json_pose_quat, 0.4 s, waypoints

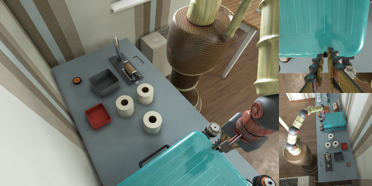R 335 679 254, 0 -1 -100, 29 -96 1, 8. Base. Camera 652 736 828, -17 -54 -83, -95 32 -2
{"arm": {"position": [0.335, 0.679, 0.254], "rotation": [0.006, 0.990, 0.144, -0.003], "gripper": 0.008}, "base": [0.000, 0.000, 0.000]}

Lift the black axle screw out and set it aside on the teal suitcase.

{"arm": {"position": [0.367, 0.724, 0.236], "rotation": [0.001, 1.000, -0.031, -0.002], "gripper": 0.000}}
